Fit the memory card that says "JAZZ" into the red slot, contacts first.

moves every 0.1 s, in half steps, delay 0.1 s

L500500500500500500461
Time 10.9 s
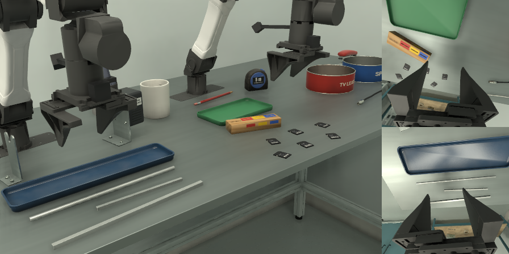C521 R449576425501600500575500567075 L560579524500600499574500567075

L501508487499500497500
L505520469496502494500
L508532442490504489500
L510542417485506485500
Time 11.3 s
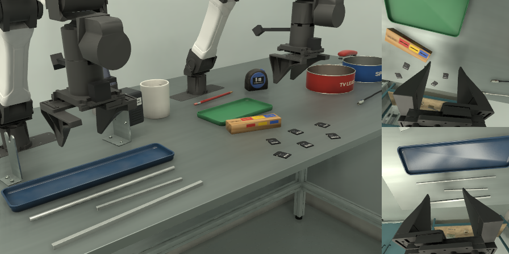C521 R449576425501600500575500567075 L560581521503600498575500566053

L510550402484508482500
L506554400482508481500
L503554408485506485500
L499552426488504488500
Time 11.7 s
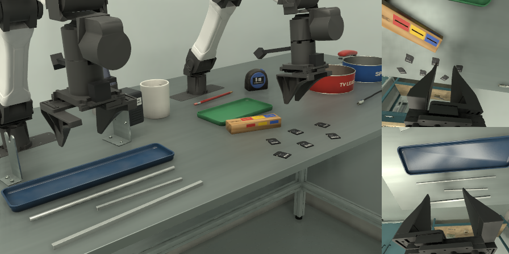C521 R449576425501600500575500567075 L562590503514598486578498563036

L499546447
L501538468
L503526484
hold
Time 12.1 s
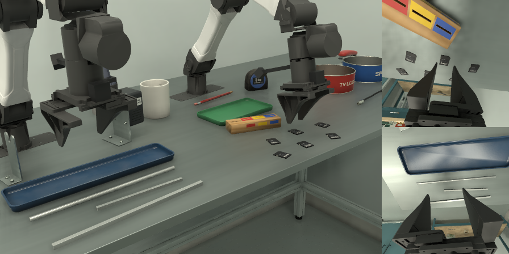C521 R449576425501600500575500567075 L562598494517597482579498562036

L501504498
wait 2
L501504498
L501508498498500499500
L503512499
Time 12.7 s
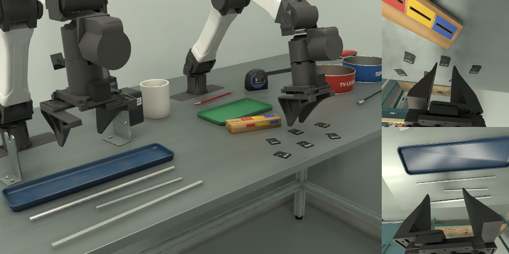C521 R449576425501600500575500567075 L562599493517597482579498561036

L499518497
L500518496498500499500
L501518498
L499514497
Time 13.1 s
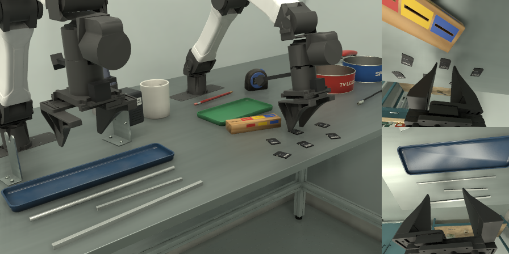C521 R449576425501600500575500567075 L562602493517597481579498561036

L500510500
L500508500
hold
L500506500500500500496
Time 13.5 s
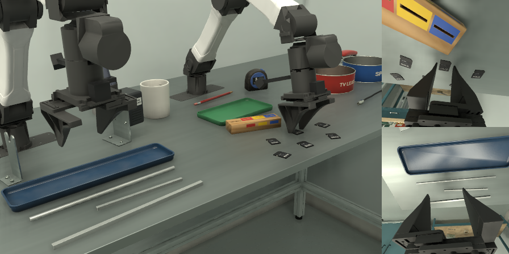C521 R449576425501600500575500567075 L562604492518597481579498561036

hold
L500504500500500500496
hold
L500506500500500500496
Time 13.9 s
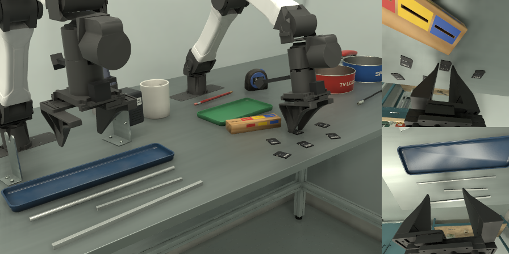C521 R449576425501600500575500567075 L562604492517596480579498561029

hold
L500506500502500501496
hold
L500504500500500500496
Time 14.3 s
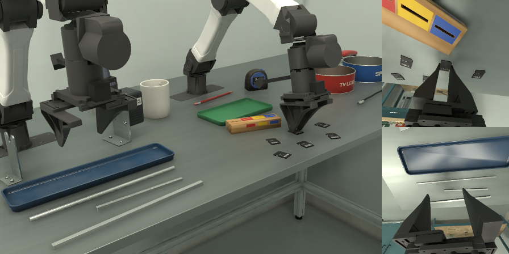C521 R449576425501600500575500567075 L562604492517597481579498561023

hold
L500502500
L500494500
L500482500
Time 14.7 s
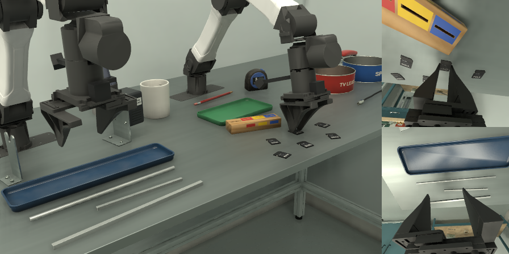C521 R449576425501600500575500567075 L562604492517596480579498561023

L500472500
L500468500
L502472501
L500482500
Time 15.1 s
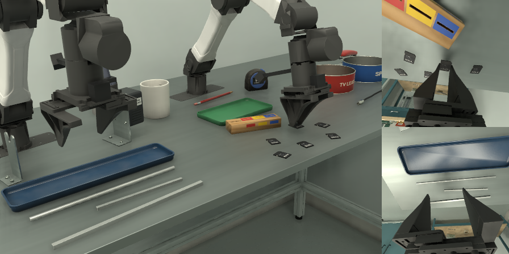C521 R449576425501600500575500567075 L562599492517597480579498561023

L500490500
hold
hold
R504500500500500500460 L500494500
R523504503501502494460 L497478501
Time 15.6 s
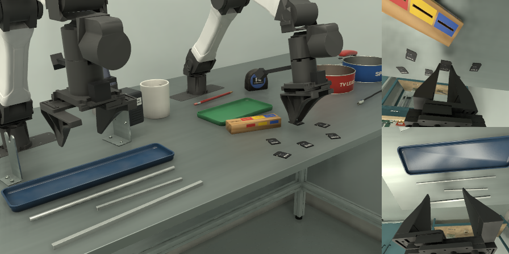C521 R449576425501600500575500567075 L562597492517597481579498561023

R548510505499504487460 L496464500499504502500
R580514511499508478476 L486462496494516508500
R609518515499510471500 L475468492488530512500
R623516523503510468500 L468476488485538515500
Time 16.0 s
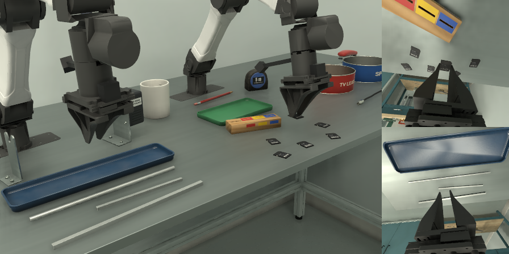C521 R457578426508600499576494565020 L561592492515597479581501558023

R630512532504508467500 L465482489482540516500
R629506540508506466500 L465484489480540515500
R624502545510506467500 L468484488479540513500
R623498553512504468500 L468484488477540512500
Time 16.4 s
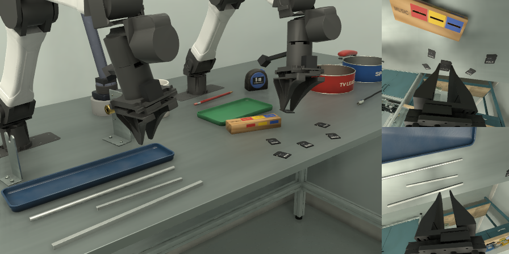C521 R480580431529596500576476560020 L555589490498594466592515536023

R619494558514504469500 L466482488476540511500
R614490564518502469500 L468480488474540510500
R608486573520500469500 L469478486474540510500
R600482580521496472500 L470478489473538508500
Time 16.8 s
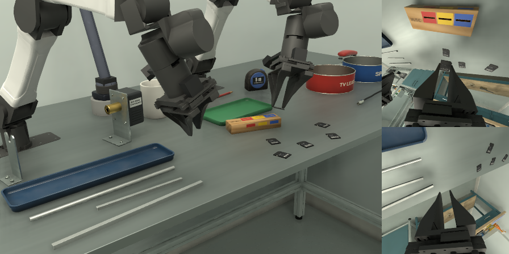C521 R503579442549587507571456555020 L549585488481587455596525508023

R593478586523496473500 L467478490471536507500
R587474590524494475500 L467476490469536506500
R578472591524492475500 L470476489469534506500
R566474585522492479500 L474476491472530505500
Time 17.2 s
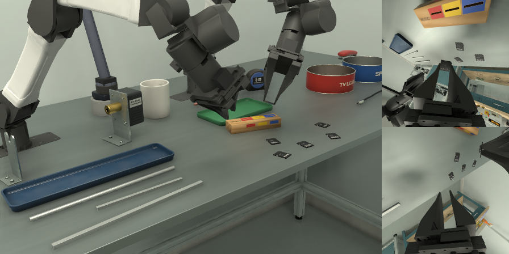C521 R521575458563575520560436549020 L543581486465577446594529480023

R553478575520492485500 L476478494477524503500
R539486556516494489500 L483482495481518503500
R527490538510496491500 L489488495487512501500
R515494522506498496500
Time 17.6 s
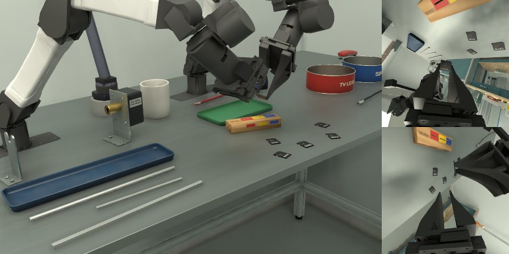C521 R531571472569564532550425543020 L538577484454567442588526460023

L498496499496502500500
L500498500
hold
R502500501500500500496
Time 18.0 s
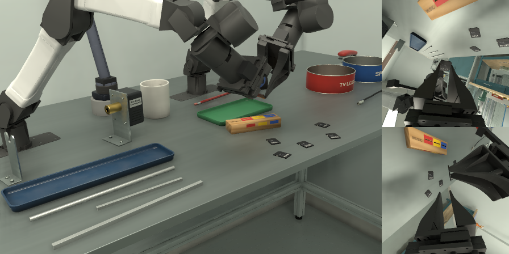C521 R533570474570562535548423541020 L537577484452565441587525457023

R504500506501500498500
R509502510502500496500
R514504519502500494500
R520502524502500494500
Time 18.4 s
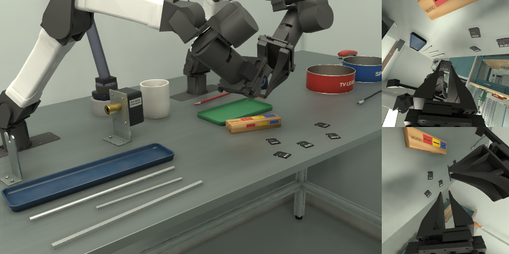C521 R534571475571561535547422541016 L537577484452565441587526457023

R519506528502500494500
R519512528
R511516524
R508512521
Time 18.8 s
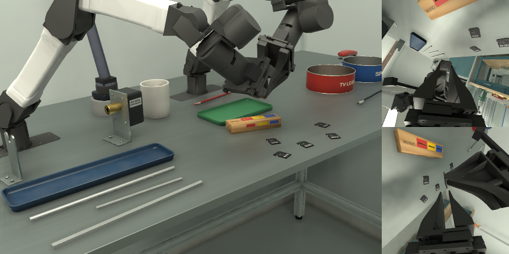C521 R537572480573559536545420540016 L537577484452565441587526457023

R506510516
R506506511
hold
hold
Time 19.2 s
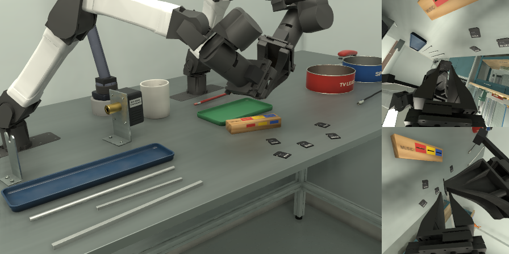C521 R539573483573558536545420540016 L537577484452565441587526457023

hold
R501506503
R502506505500502500500
hold
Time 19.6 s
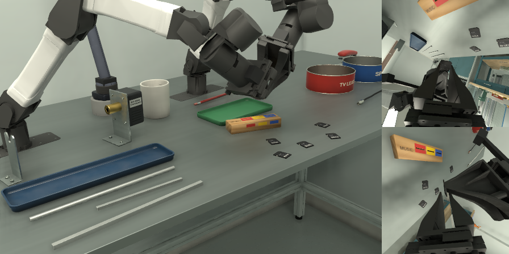C521 R539574484573558536545420540016 L537577484452565441587526457023

hold
hold
R502494501
R501492503501500498500
R502490501
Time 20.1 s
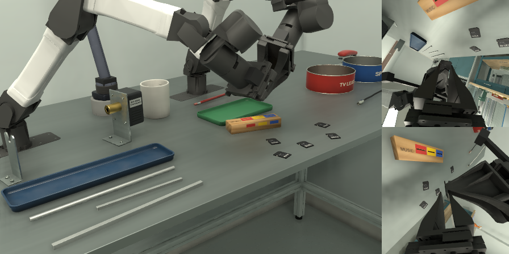C521 R539574484573559535545420540016 L537577484452565441587526457023

R502492501
hold
hold
hold
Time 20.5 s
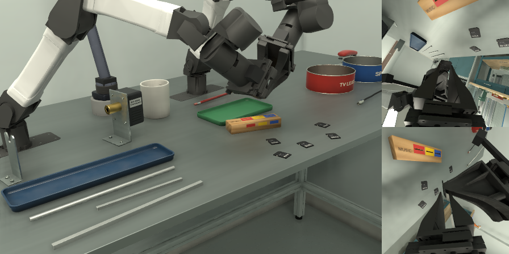C521 R539573484573558536544420540016 L537577484452565441587526457023

R500498500500500500484
hold
hold
R501496503
hold
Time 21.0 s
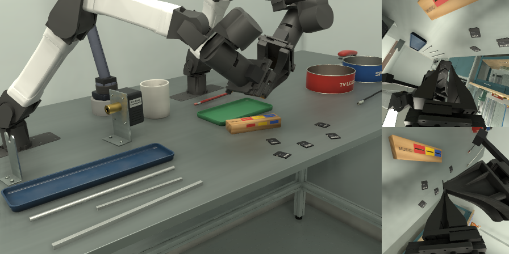C521 R539573484573558535544420540001 L537577484452565441587526457023

hold
L501498498498500499522
hold
hold
L500500500500500500500
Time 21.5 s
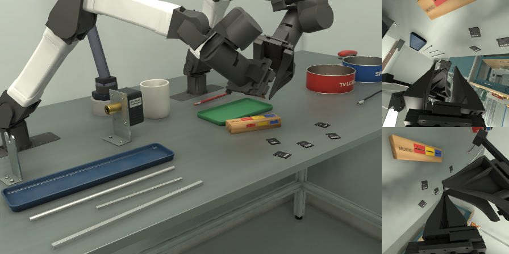C521 R539573484573558535544420540001 L537577484452565441587525457045

L507496509
L519492526
L528492541506494501500
L534498552520484500500
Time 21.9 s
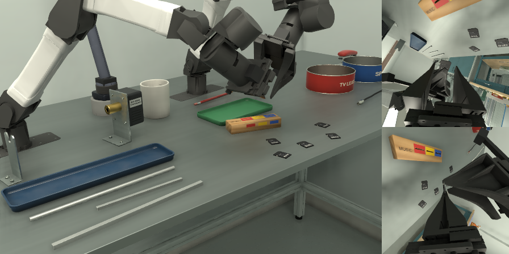C521 R539573484573558535544420540001 L539576486452565441587525457045

R501500507496498498500 L533504554530474500500
R501504513488492497500 L531508550538468499500
R501512522476484496500 L530510546539466500500
R500516530465476496500 L529508543539464500500
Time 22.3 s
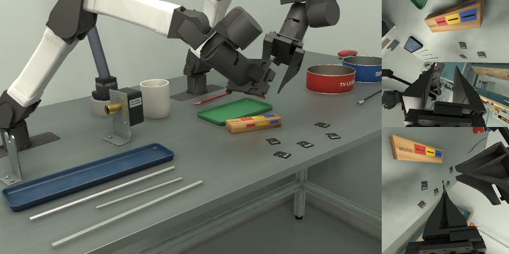C521 R539574485573559535543421543001 L545577496460574446592531475045

R499522537459472495500 L525508543538464497500
R497524538457470494500 L524506545539462495500
R496522535455468494500 L523504547539462495500
R496520535454466495500 L524502550537460494500
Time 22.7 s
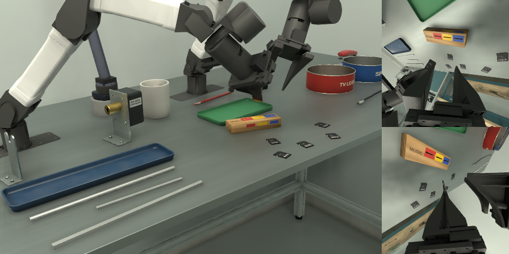C521 R539577492570564532531433568001 L550578504472587459594532505045

R494518534456466496500 L524500550535460494500
R493516532456466496500 L523498547534460491500
R491514531456466496500 L523496547533460488500
R492512529456464496500 L523494547533460488500
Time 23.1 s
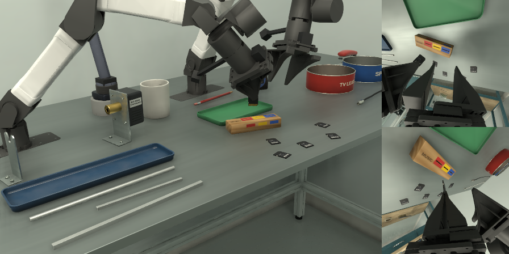C521 R538580498565571527511456589001 L554578513485596475590523536045

R493510527458464497500 L522494544531462489500
R493508527458464497500 L518492538526468490500
R494510524461466499500 L515492531519476491500
R494516519468472499500 L510494522514482493500
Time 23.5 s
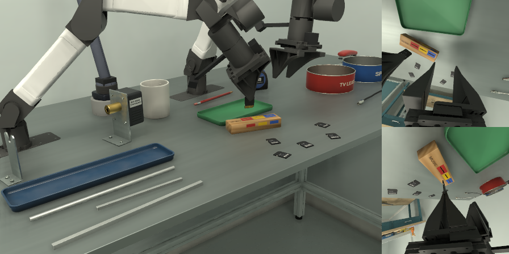C521 R536582504562576521488483598001 L558577521496600493580507560045

R495522515478480499500 L507496514509488495500
R497530507489490500500
R498526504
R499516502
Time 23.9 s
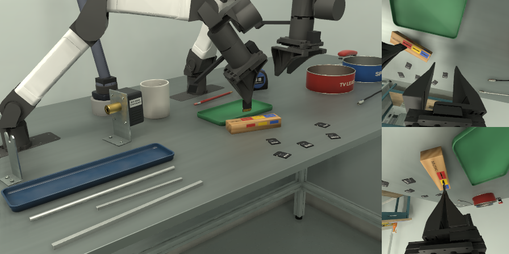C521 R536586507559578518474498597001 L560576524500600499575501567045

hold
hold
hold
R502498496
R502502494499500497500
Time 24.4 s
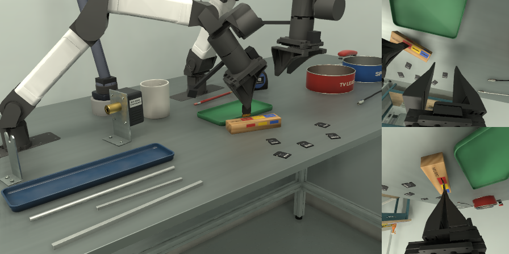C521 R535588507559579518474498597001 L560576524500600499575501567045

R503504497
R503504497
R503504497
R501506498498500499500
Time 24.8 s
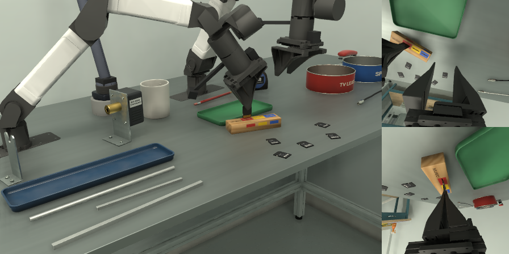C521 R536589506560578517474498597001 L560576524500600499575501567045

hold
hold
hold
R500494500
R500488500
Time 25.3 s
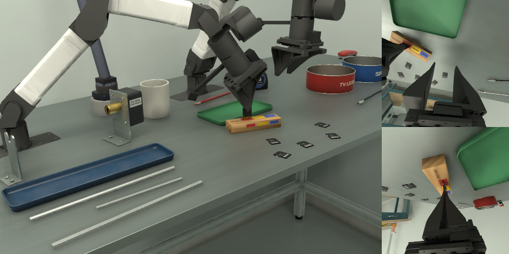C521 R536590506560578517474499597001 L560576524500600499575501567045

hold
hold
R500500500
R500502500
R500504500
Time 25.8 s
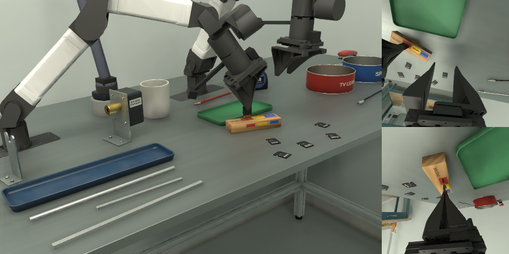C521 R536589506560578517474499597001 L560576524500600499575501567045

R500504500
hold
R500500500
R500500500
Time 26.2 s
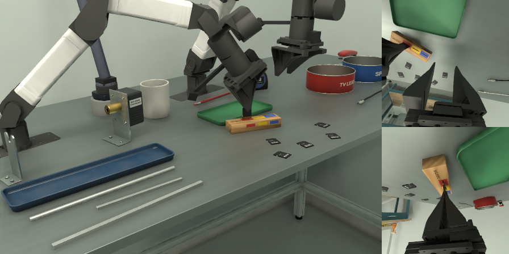C521 R536590507560578517474499597001 L560576524500600499575501567045

hold
hold
R500502500
R501506498500500500500
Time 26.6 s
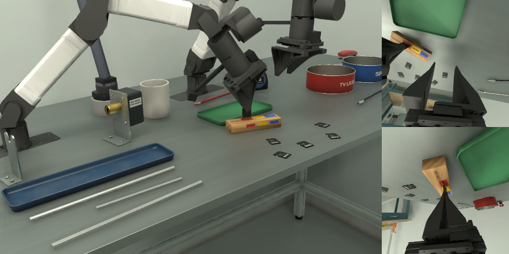C521 R535590507560578517474499597001 L560576524500600499575501567045

R501510498
R502510501
R503512499
R502514501
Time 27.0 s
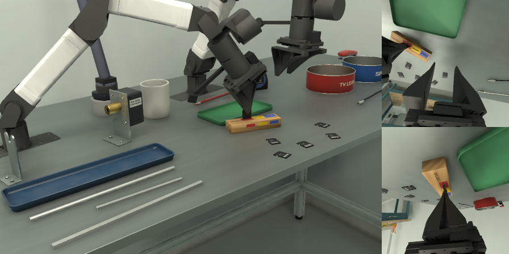C521 R535592506559579517474498597001 L560576524500600499575501567045

R500514500
R501514498
R500512500
R501508503
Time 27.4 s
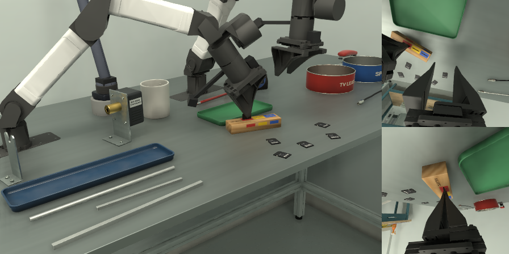C521 R535594506559579517474498597001 L560576524500600499575501567045

R500506500
hold
hold
R500506500499500502521
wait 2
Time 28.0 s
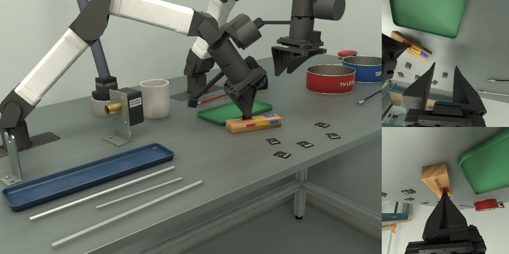C521 R536594506559579517474499597001 L560576524500600499575501567045

hold
R498494499
R498476499
R488458497
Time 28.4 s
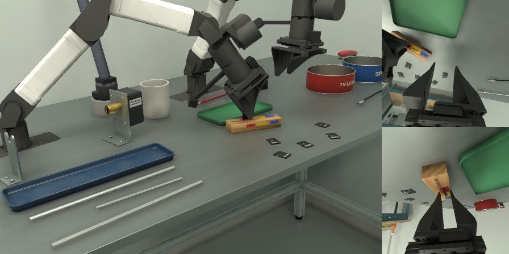C521 R536594506560578517474499597022 L560576524500600499575501567045

R473444493
R460438491
R457444492
R462458492
